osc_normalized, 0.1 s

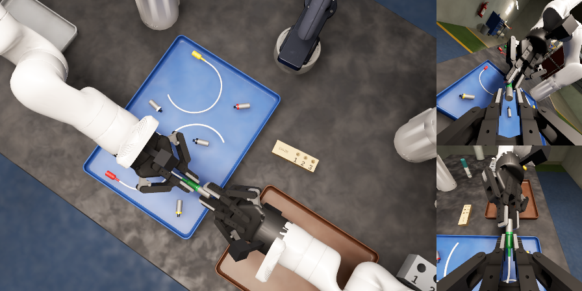R 390 -66 145, 6 79 -62, 100 -7 0, 11. L 393 -2 136, -8 -98 -19, -74 -7 67, 22. Camera 453 24 953, -18 -8 -98, -48 88 2

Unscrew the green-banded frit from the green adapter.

[0.000, 0.000, 0.000, 0.000, 0.000, 0.000, 1.00, 0.000, 0.002, -0.002, -0.017, -0.158, -0.030, 0.49]
